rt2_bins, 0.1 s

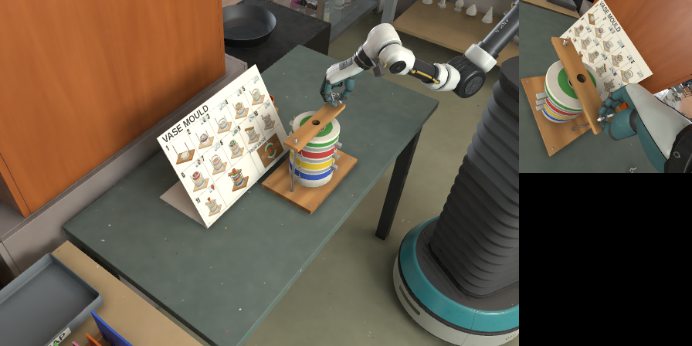R 580 -266 229, 0 0 -100, 90 -44 0, 8, tips 9 37 123, 23 57 122, 7 63 125, -10 43 56, -22 42 51. Base. Camera 1246 721 1148, -27 -64 -72, -92 39 0

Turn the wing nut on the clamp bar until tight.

0 128 128 128 128 128 128 255 128 128 128 128 128 128 128 128 128 128 128 128 128 128 128 128 128 128
